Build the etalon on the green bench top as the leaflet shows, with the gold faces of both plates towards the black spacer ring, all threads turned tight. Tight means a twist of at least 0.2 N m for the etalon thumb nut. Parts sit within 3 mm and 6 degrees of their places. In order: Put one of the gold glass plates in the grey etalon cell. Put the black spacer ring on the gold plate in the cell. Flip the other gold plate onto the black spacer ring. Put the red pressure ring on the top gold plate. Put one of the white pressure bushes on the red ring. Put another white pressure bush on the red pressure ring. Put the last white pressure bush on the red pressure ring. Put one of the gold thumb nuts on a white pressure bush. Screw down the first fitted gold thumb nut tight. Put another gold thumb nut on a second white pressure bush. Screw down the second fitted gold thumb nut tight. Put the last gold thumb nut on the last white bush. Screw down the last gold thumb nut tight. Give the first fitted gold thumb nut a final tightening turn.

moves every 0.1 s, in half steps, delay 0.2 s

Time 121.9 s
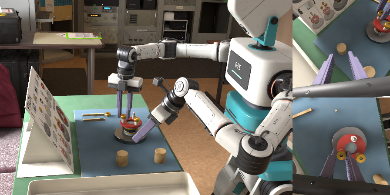C522 R489663592500600500596500472035e532604653 L504653534448582526545500589041e579618456

R500500500500454500500
R500500500500414500500
R500500500500396500500
R500500500500394500500
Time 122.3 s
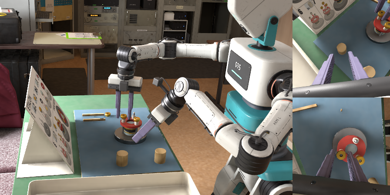C522 R489663592500600500600500506035e532604653 L504653534448582526545500589041e579618456

R500500500500394500500
R500500500500394500500
R500500500500392500500
R500500500500392500500
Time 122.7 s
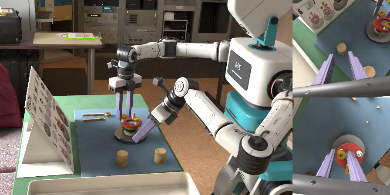C522 R489663592500600500563500577035e532603653 L504653534448582526545500589041e579618456

R500500500500394500500
R500500500500394500500
R500500500500394500500
R500500500500394500500
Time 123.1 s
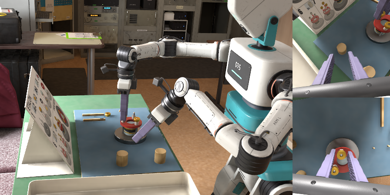C522 R489663592500600500486500599035e532602653 L504653534448582526545500589041e579618456

R500500500500392500500
R500500500500392500500
R500500500500394500500
R500500500500394500500
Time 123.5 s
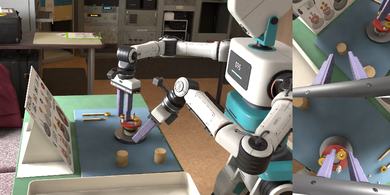C522 R489663592500600500424500565035e532602654 L504653534448582526545500589041e579618456

R500500500500394498500
R500500500500394498500
R500500500500392500500
R500500500500392500500
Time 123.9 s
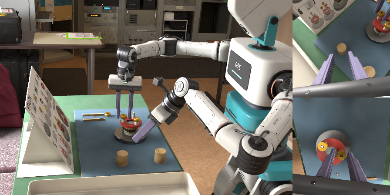C522 R489663592500600500402500479035e532601653 L504653534448582526545500589041e579618456

R500500500500394500500
R500500500500394500500
R500500500500394500500
R500500500500392500500
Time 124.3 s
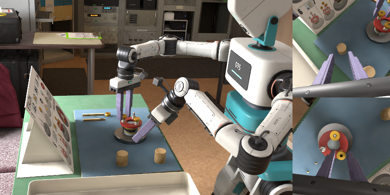C522 R489663592500600500441500419035e532601654 L504653534448582526545500589041e579618456

R500500500500392500500
R500500500500402500500
R500500500500440500500
R500500500500480500500
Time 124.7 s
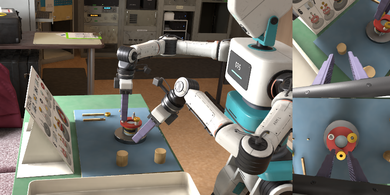C522 R489663592500600500527500404035e532600654 L504653534448582526545500589041e579618456

hold
R500500500500500500478
hold
hold
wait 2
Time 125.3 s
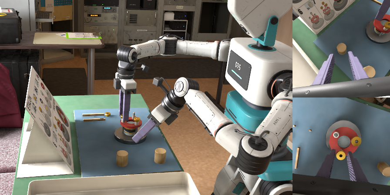C522 R489663592500600500536500407035e532600654 L504653534448582526545500589041e579618456

R500500500
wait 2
R500500500500546500500
R500500500500592500500
R500500500500606500500
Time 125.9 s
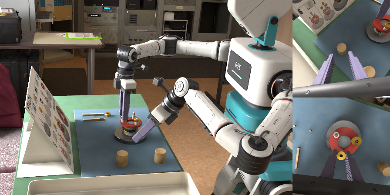C522 R489663592500600500535500406025e532600654 L504653534448582526545500589041e579618456

R500500500500606500500
R500500500500606500500
R500500500500606500500
R500500500500608500500
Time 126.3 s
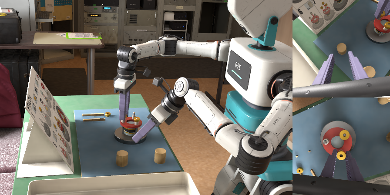C522 R489663592500600500452500412025e532601654 L504653534448582526545500589041e579618456

R500500500500608500500
R500500500500606500500
R500500500500606500500
R500500500500608500500
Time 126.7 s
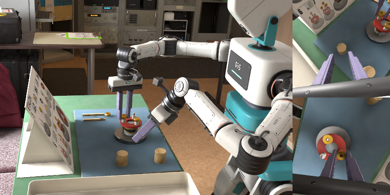C522 R489663592500600500403500475025e532602653 L504653534448582526545500589041e579618456

R500500500500608500500
R500500500500606500500
R502500500500606500500
R502500500500606500500
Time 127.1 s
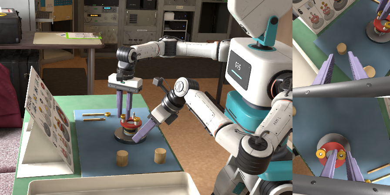C522 R489663592500600500416500554025e532603653 L504653534448582526545500589041e579618456

R502500500500606500500e501496504
R502500500500608500500
R502500500500608500500
R502500500500606500500
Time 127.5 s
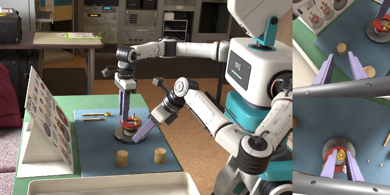C522 R489663592500600500483500598025e532602654 L504653534449582526545500589041e579618456

R502500500500606500500
R502500500500608500500
R502500498500608500500
R502500498500606500500
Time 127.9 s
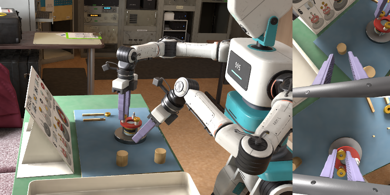C522 R489663592500600500561500580025e532603654 L504653534448582526545500589041e579618456

R500500498500606500500
R500500498500606500500
R500500498500600500510
R500500498500562500500
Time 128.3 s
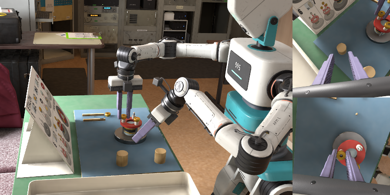C522 R489663592500600500600500510025e532604653 L504653534448582526545500589041e579618456

hold
hold
hold
R500500502500500500500
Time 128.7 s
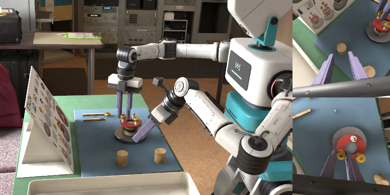C522 R489663592500600500596500472035e532605653 L504653534448582526545500589041e579618456

R500500502500492500500
R500500500500454500500
R500500500500414500500
R500498500500396500500
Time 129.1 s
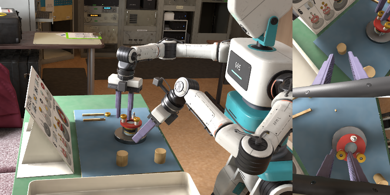C522 R489663592500600500597500475035e532605653 L504653534448582526545500589041e579618456

R500500502500394500500
R500500500500394500500
R500500500500394500500
R500500500500394500500
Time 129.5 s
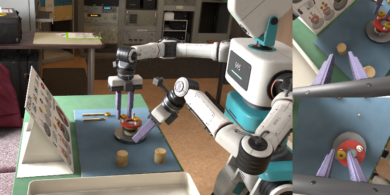C522 R489663592500600500584500555035e532604653 L504653534448582526545500589041e579618456

R500500500500392500500
R500500500500392500500
R500500500500394500500
R500500500500394500500
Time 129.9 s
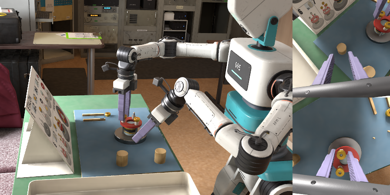C522 R489663592500600500517500599035e532603653 L504653534448582526545500589041e579618456

R500500500500394500500
R500500500500394500500
R500500500500392500500
R500500500500392498500
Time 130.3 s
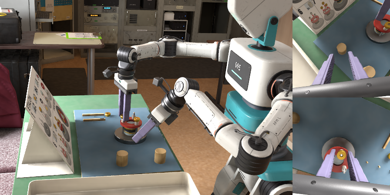C522 R489663592500600500439500579035e532602654 L504653534448582526545500589041e579618456

R500500500500394498500
R500500500500394500500
R500500500500392500500
R500500500500394500500
